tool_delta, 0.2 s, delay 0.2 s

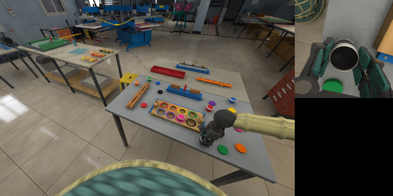R 364 636 287, -1 100 0, 43 0 90, 48. Base. Head 14 43. Camera 679, 0 69 73, 100 0 0

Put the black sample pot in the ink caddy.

R502501493500500500494 B500500500
